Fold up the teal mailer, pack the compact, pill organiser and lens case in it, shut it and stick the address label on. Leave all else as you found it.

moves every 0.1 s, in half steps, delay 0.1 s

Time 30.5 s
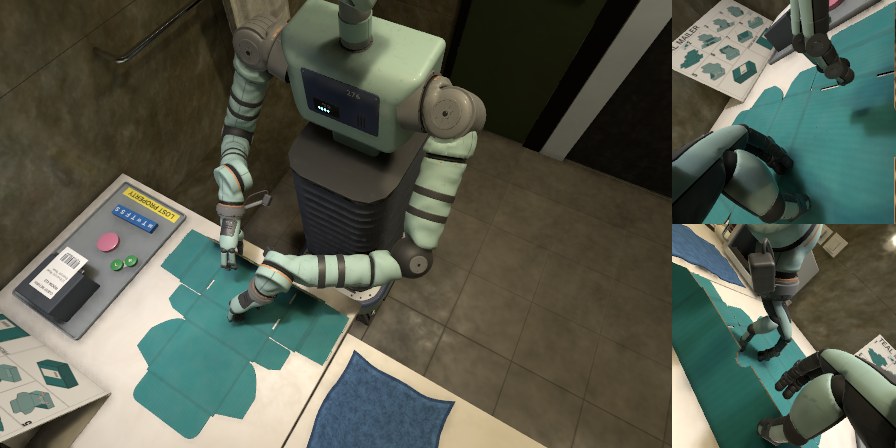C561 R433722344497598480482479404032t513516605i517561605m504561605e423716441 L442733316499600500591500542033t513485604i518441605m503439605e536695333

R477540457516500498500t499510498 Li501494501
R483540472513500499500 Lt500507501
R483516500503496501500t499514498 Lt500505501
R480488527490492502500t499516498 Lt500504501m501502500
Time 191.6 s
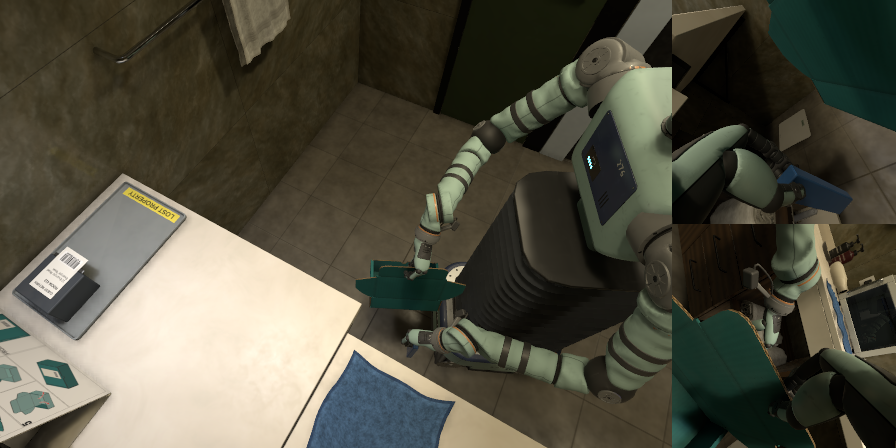C561 R544749348466594503491500400000t512535604i517544605m504545604e600709429 L549787309500600500598500482010t513474605i517451605m503451604e635718275

R501534502e486538509 L503534501e502540506
R502540499e488544507 L503542501e502546506
R502546499499500498500e489548506 L503548501500500500500i500511496m501505499e498546507
R503546501e489548506 L503544501e498546505
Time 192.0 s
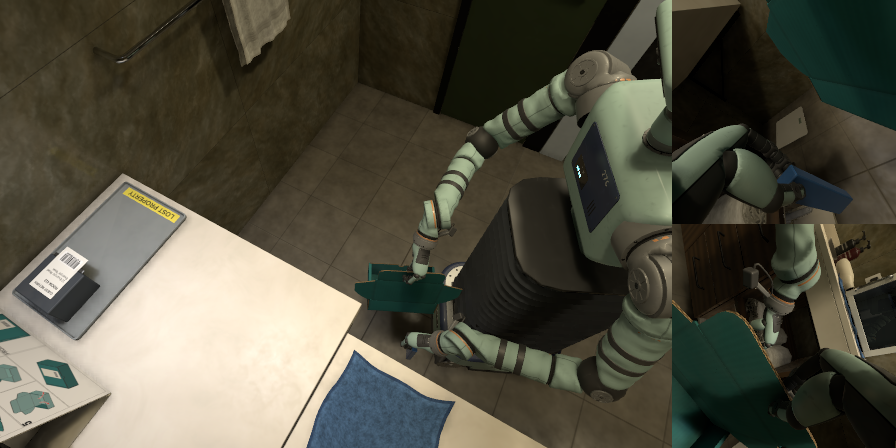C561 R544758348466594503491500400000t512535604i517544605m504545604e598717431 L550795309501600500598499482010t513474605i517451605m503451604e636727276

R503542501e489548506 L502542499e500546504
R503538501e489548506 L503538501500500500500e500544504
R503534501e488548507 L501534502e499544503
R501534502e487548505 L500536500e500544500
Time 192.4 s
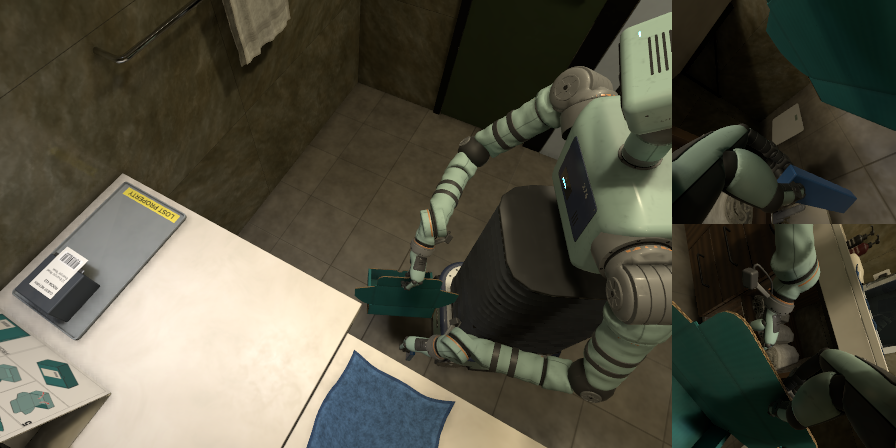C561 R544769348467594503491500400000t512535604i517544605m504545604e596728432 L550806308501600500598499482010t513473605i517451605m504451605e636737277

R501538502e489550504 L503538501e501544502
R502536499e489550504 L503536501e501544502
R503538501e489550504 L501536502e499544503
R503536501e489552504 L502536499e499544503
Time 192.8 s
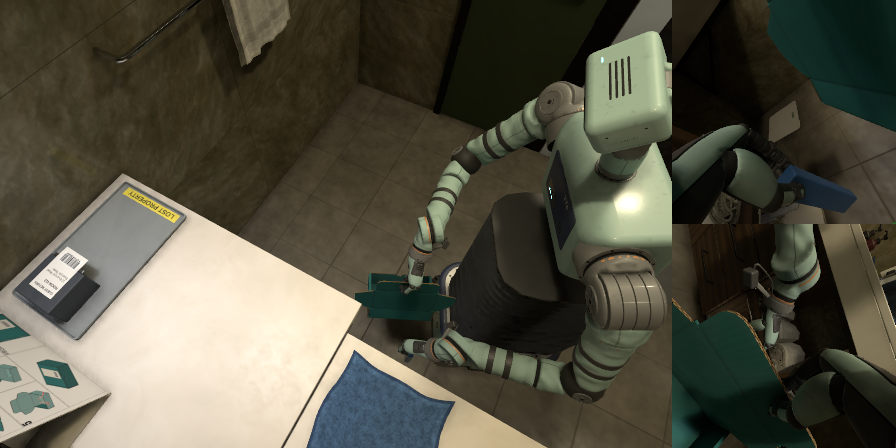C561 R544778348467594503491500400000t512535604i517544605m504545604e593739434 L550815309501600500598499482010t513473605i517451605m504451605e637746277

R501534502e486552503 L502534499500500500500e500544500
R500534500e486554503 L503536501e498546501
R502538499e488556502 L501538502e499546503
R503538501t504526486e488556502 L500540500e499546503
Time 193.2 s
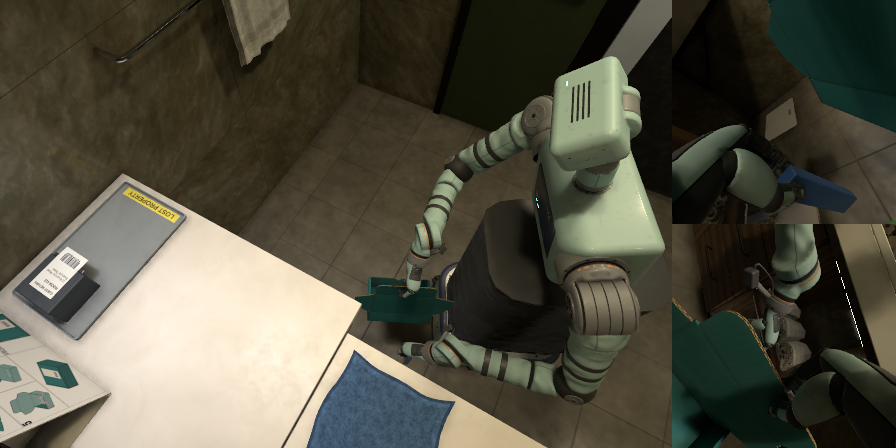C561 R544787348467594503491500400000t512535604i517544605m504545604e591751435 L550824308502600500598498482010t513473605i517451605m504451605e637756278

R501536502e486556503 L502538499e499546503
R501536502e486556503 L503534501e501546502
R503534501e485556501 L501534502e500546500
R502532499e485558501 L500534500e498546501
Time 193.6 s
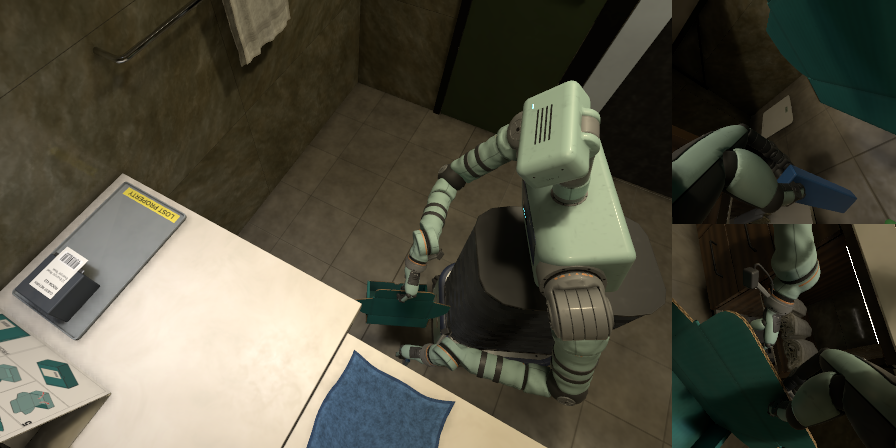C561 R544796348467594503491500400000t512535604i517544605m504545604e589764436 L550833309502600500598498482010t513473605i517451605m504451605e638766278

R500534500e485558499 L500536500e501546502
R500536500e485558501 L500536500t500482493i500512495m500505497e500546504
R502532499e485558499 L500532500e501546504
R503526501e485560499 L498526501501500502500e501544502
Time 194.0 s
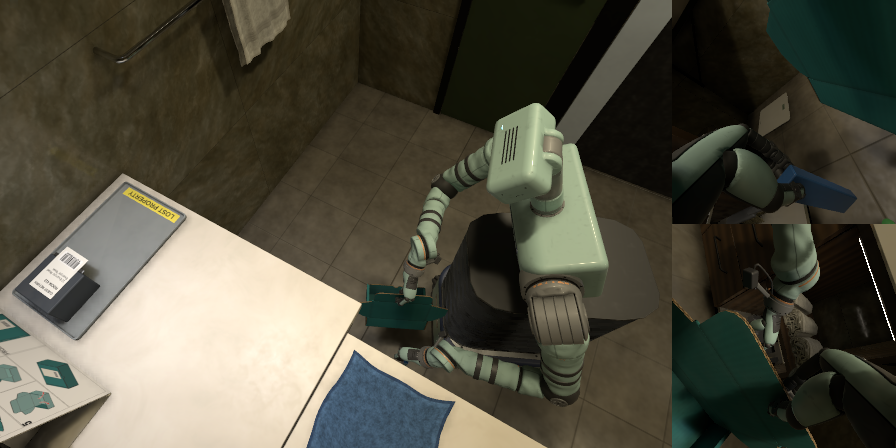C561 R544805348467594503491500400000t512535604i517544605m504545604e586777436 L550842308502600500598498482010t513473605i517451605m504451605e638777278

R501520502501502502500e481558496 L498520501e503544501
R500510500e484538497 L498512501499500503500e501530504
R500500500501500502500e491514499 L498502501e500514504
L501494502
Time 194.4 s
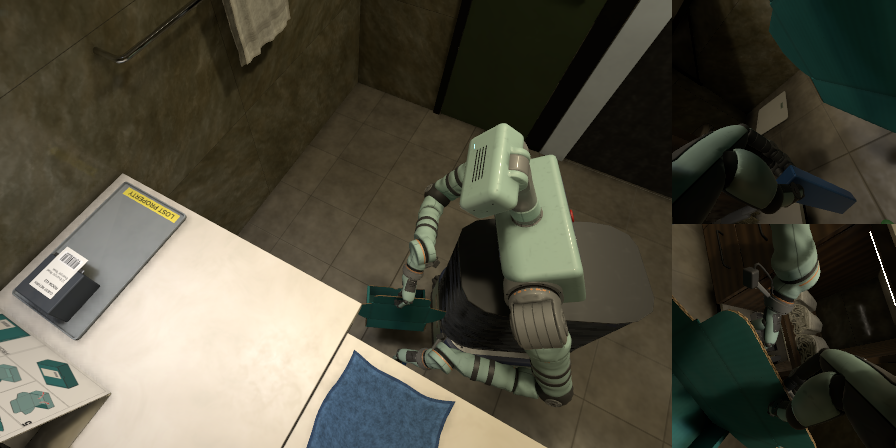C561 R544810348467594503490500400000t512535604i517544605m504545604e582789435 L549847308501600500598499482010t512473604i517451605m504450605e639785279

L503498501
R503500501
hold
L502500499
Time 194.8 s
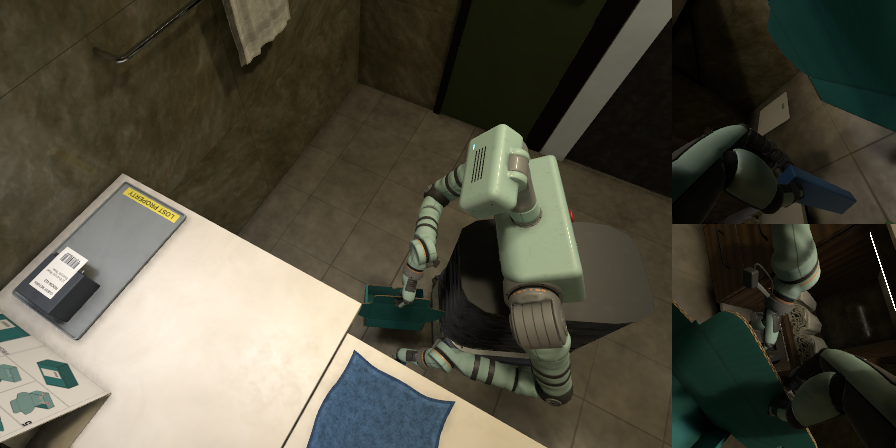C561 R544809348466594503491500400000t512535604i517544605m504545604e582789435 L549847309500600500598500482010t512473604i517451605m504450605e639785279

R502516499 L503512492
R504540499 L506530483501502497500
R506554498 L507540478502504495500t502482494
R506556498 L509542477500504494500
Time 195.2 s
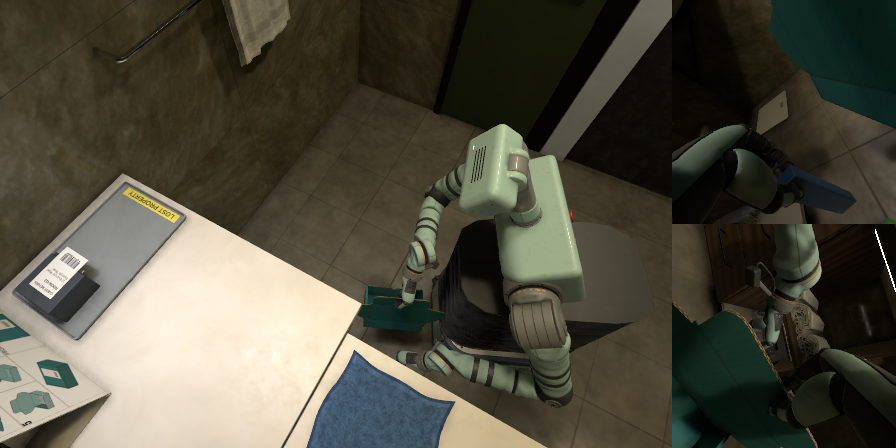C561 R544814348466594503491500400000t512535604i517544605m504545604e583789436 L550850307501600500598499481010t512473604i517451605m504450605e638785277

R506554498 L509544477500504494500
R506554498 L507542478500504496500
R506554498 L507542478500504496500
R506554498 L507542478500504496500
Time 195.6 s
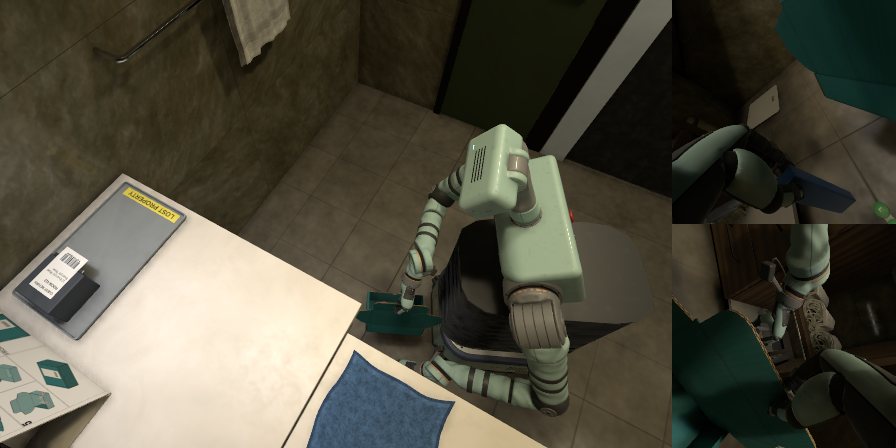C561 R545827347466594504491500400000t512535604i517544605m504545604e587791436 L551860302505600500597495478010t512473604i517451605m504450605e634785272

R506554498 L507540478500504496500
R506552498 L507542480500504494500
R504550499 L506540483t503482494
R504548499 L503540486501502497500
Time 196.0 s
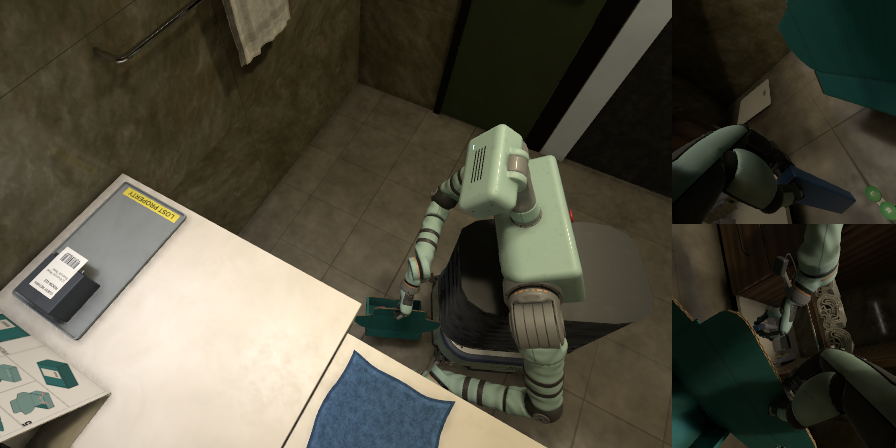C561 R546839347466594504491500400000t512535604i517544605m504545604e589792435 L553870297509600501596491475010t512473604i517451605m504450605e629785268

R504546500 L503540490501502497500
R504546500 L503540497
R504544499 L502538499
R504544499 L502538499
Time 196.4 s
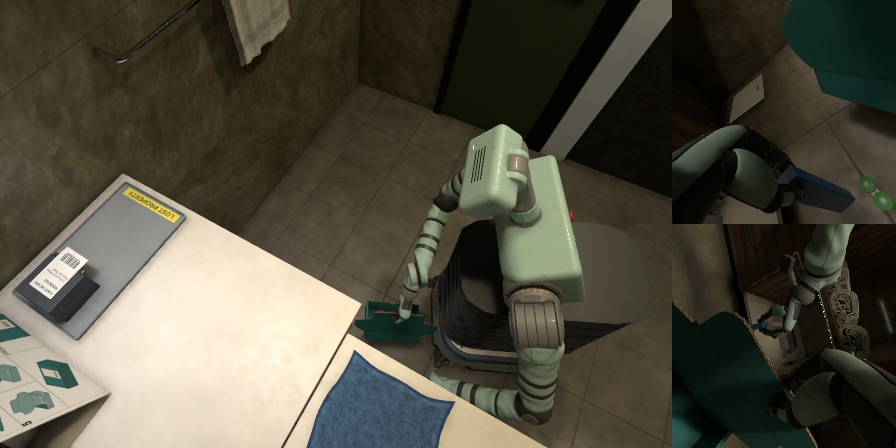C561 R546851347466594503491500400000t512535604i517544605m504545604e591793433 L553880295511599501596490474010t513473605i517451605m504450605e623786268

R504546500 L500540500
R504546500 L501540502
R504544499 L501540502
R502544499 L501538502
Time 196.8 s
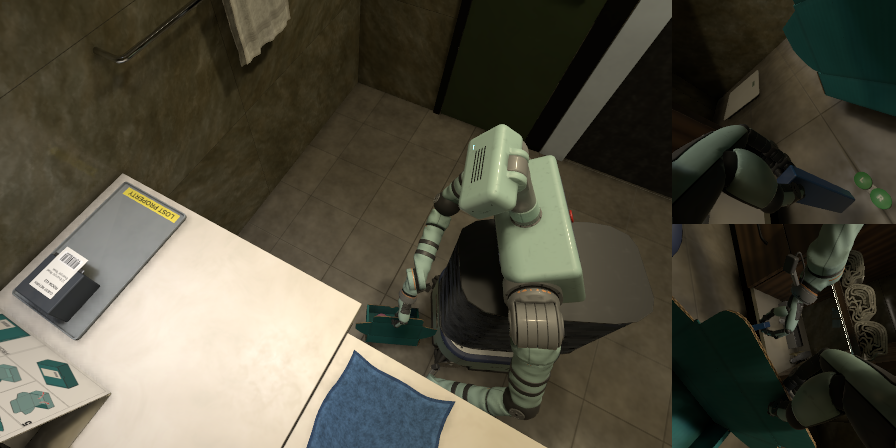C561 R547862346466594503491500400000t512535604i517544605m504545604e591793429 L553890294511599501596490474010t513473605i517451605m504450605e617789271

R502528499 L500524500
R503508501 L502508499
hold
hold
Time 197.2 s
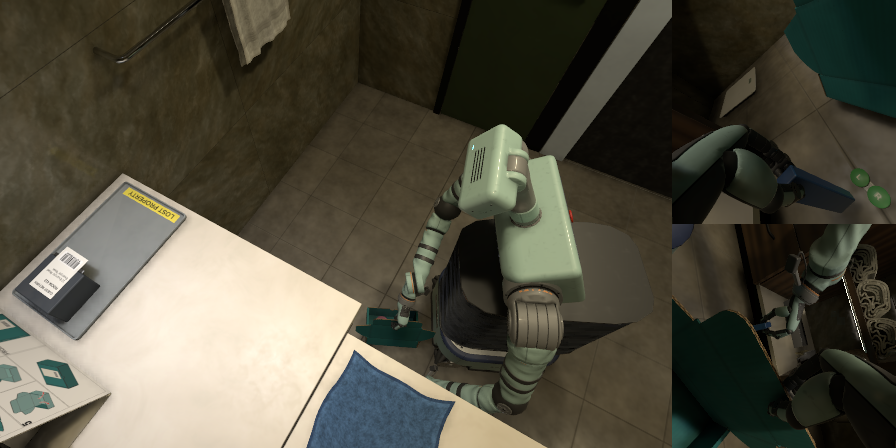C561 R547869346466594503491500400000t512535604i517544605m504545604e591793426 L553896294511599501596490474010t513473605i517451605m504450605e611791274

R500506500 L501504502
R500516500 L501510502
R502518499 L503512501
R501516497 L501512502
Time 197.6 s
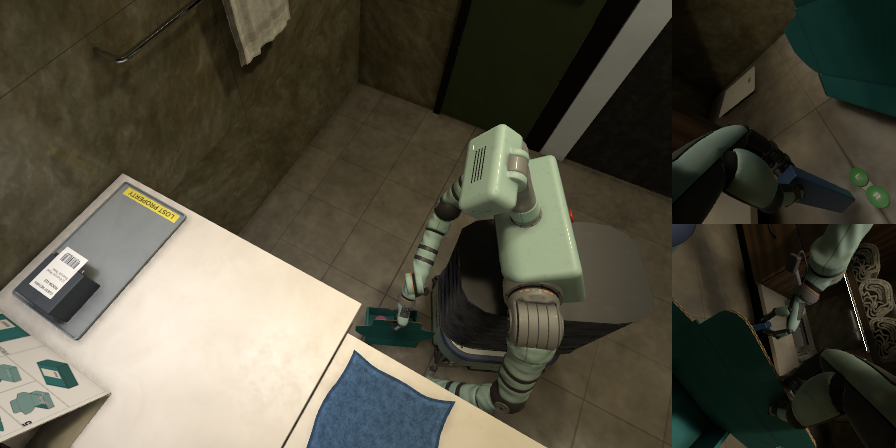C561 R547871346466594503490500400000t512535604i517544605m504545604e591793425 L553898295511599501596490474010t513473605i517451605m504450605e610791275

R502512493 L501512502
R500508489 L503514503
R499506487 L501514504
R501506485 L501512502
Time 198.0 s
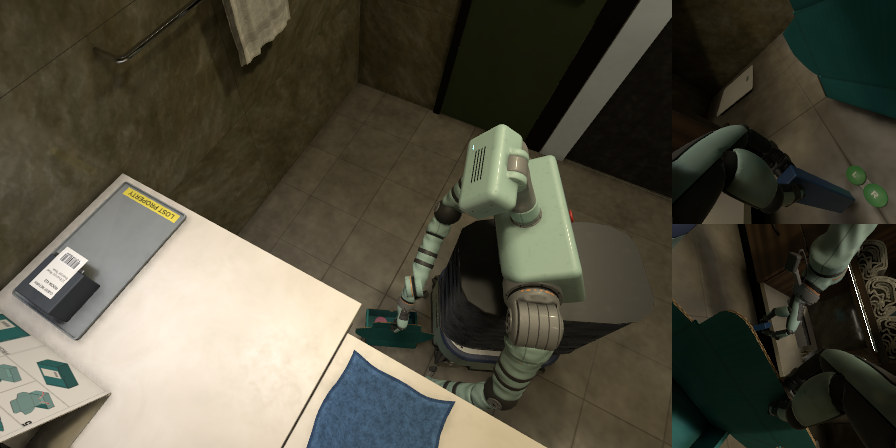C561 R547875345466594503491500400000t512535604i517544605m504545604e590793421 L553902295511599501596490474010t513473605i517451605m504450605e606792277

R501504485 L500504500t503482493i500511496m499506498
R501504487
R500500494
Rt505526486i499481490m500493497
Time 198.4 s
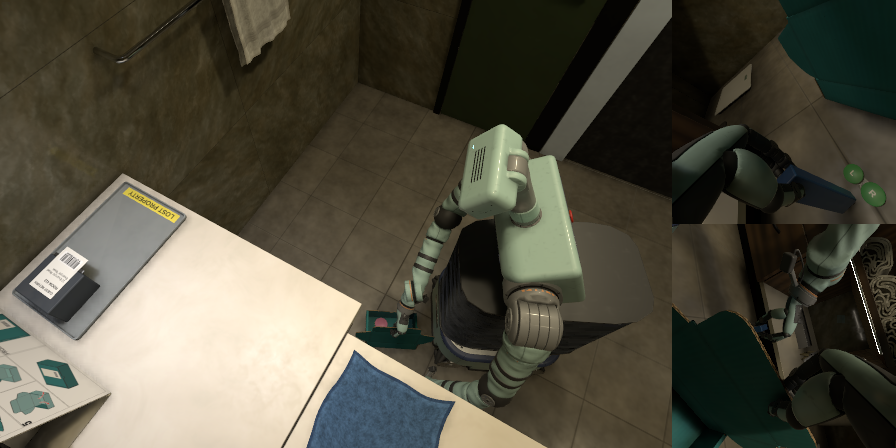C561 R547877341466594504490500400000t512535604i517544605m504545604e590793416 L554904295511599501596490474010t513473604i518451605m503450605e603793279

hold
hold
R501498497498500501500 L498502501
R500500496 L496508500503500501500
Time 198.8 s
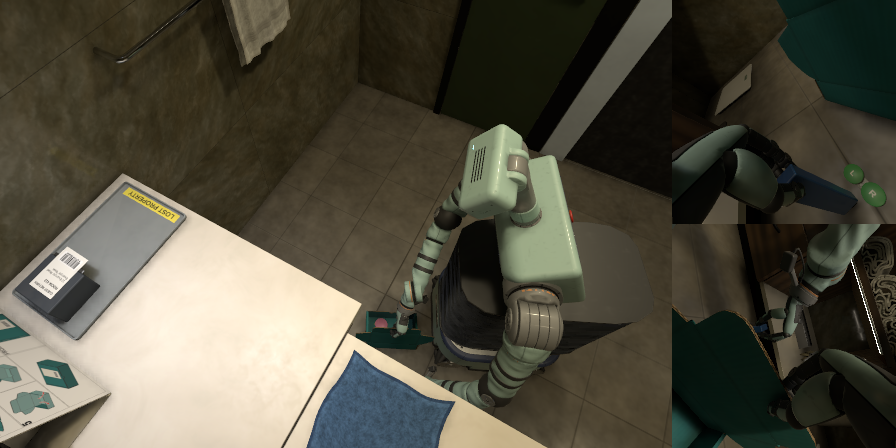C561 R546877341466594503490500400000t513535604i518544605m504545605e589792416 L554904295511599501596490474010t514473604i519451605m503450605e603793279

R500500496497500499500 L496510500
R500500496 L494508500
R500500496496498501500 L498502507
R502500495 L502498512
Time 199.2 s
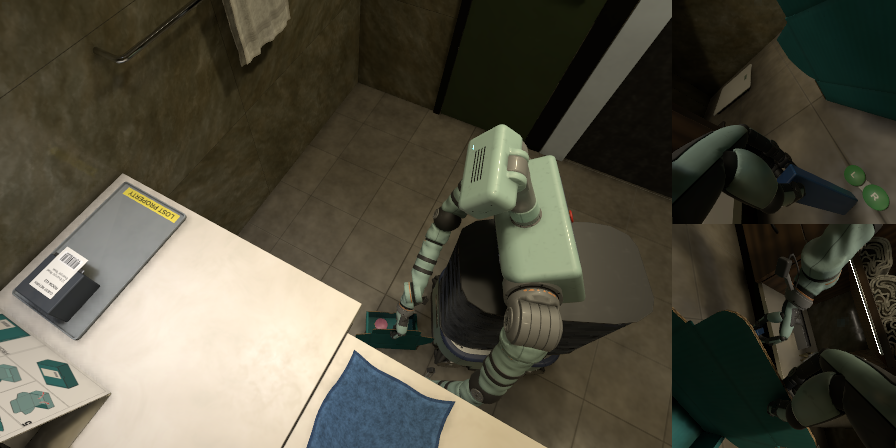C561 R546878340466594502490499400000t513535604i518544605m504545605e589792414 L552907295510599502596491474010t514473604i519451605m503450605e597793281

R502498495498500501500 L504498516501500502500
R500498496497500499500 L505496518501502502500
R500500496 L503496520
R500500496498500501500 L502496523502502499500
